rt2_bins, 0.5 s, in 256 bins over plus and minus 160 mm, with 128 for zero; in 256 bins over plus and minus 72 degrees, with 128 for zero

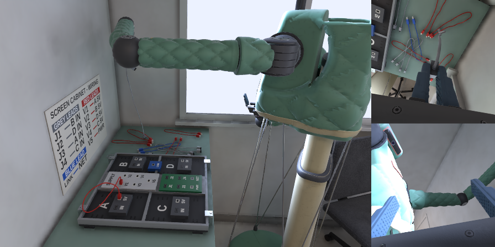R 244 -191 1178, 20 47 86, 98 -15 -14, 110. L 863 116 1343, -8 -5 -100, 56 -83 0, 11. Base. Camera -107 1272 1664, 44 -80 -41, -88 -48 1

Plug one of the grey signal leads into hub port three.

0 128 129 128 128 128 128 0 105 168 161 128 128 128 255 128 128 128
